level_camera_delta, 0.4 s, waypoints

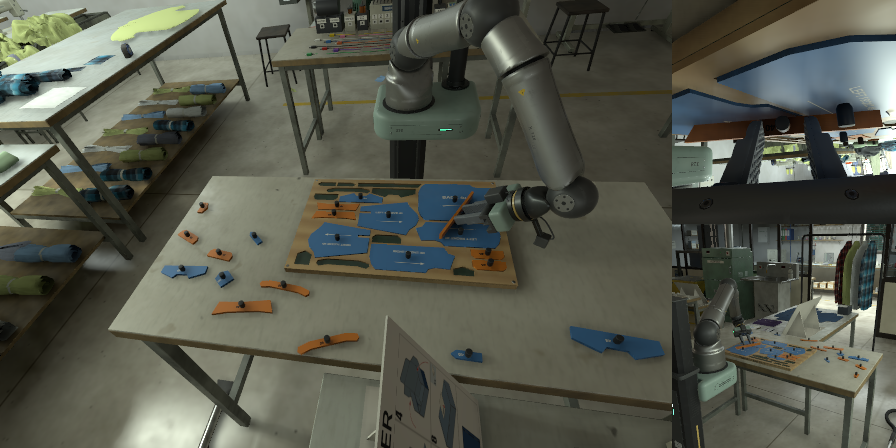R 233 580 573, -62 60 50, -63 0 -78, 33. Base. Camera 616, -9 71 70, 99 12 0

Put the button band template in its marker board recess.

R500500500500500500467 B500500500
